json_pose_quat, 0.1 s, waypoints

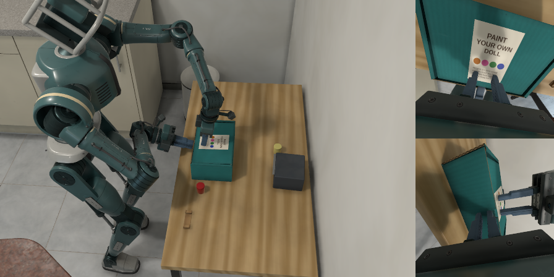R 400 -3 72, 95 1 -31, 31 0 95, 12. L 459 -2 106, -17 1 -99, 1 -100 -1, 30. Base. Camera 605 -1126 1346, -8 67 -74, 100 9 -3
{"right": {"position": [0.400, -0.003, 0.072], "rotation": [0.413, 0.571, 0.573, 0.418], "gripper": 0.012}, "left": {"position": [0.459, -0.002, 0.106], "rotation": [0.003, -0.996, -0.003, 0.084], "gripper": 0.030}, "base": [0.000, 0.000, 0.000]}

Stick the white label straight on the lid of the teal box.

{"right": {"position": [0.401, -0.003, 0.072], "rotation": [0.414, 0.570, 0.572, 0.420]}, "left": {"position": [0.450, -0.002, 0.104], "rotation": [0.004, -0.997, 0.001, 0.081]}}
